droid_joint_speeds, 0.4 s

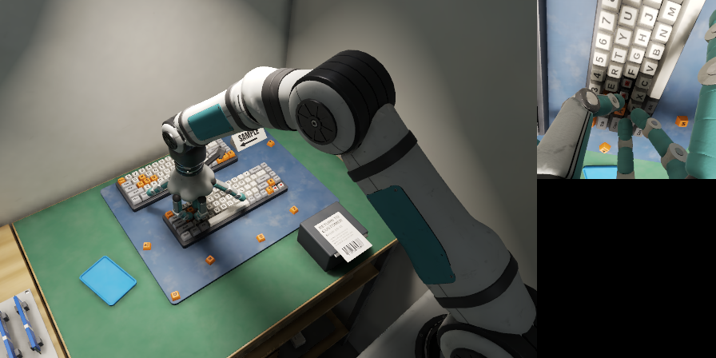R joints -9 49 86 0 46 -131, 663 93 66, -1 0 -100, -76 66 1, 16, tips 0 -18 147, 110 -35 132, 8 11 148, -12 13 148, -110 -36 132. Torso joints 762. Base. Camera 106 383 895, 48 -45 -75, -63 -77 5

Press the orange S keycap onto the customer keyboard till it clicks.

[0.15, -0.30, 0.55, 0.00, -0.26, 1.45, 0.82, 0.000, 0.000, 0.000, 0.000, 0.000, 0.000, 0.001, 0.000, -0.002, 0.003, -0.002, -0.004, 0.000, 0.000, 0.000, 0.002, -0.001, 0.000, 0.001]
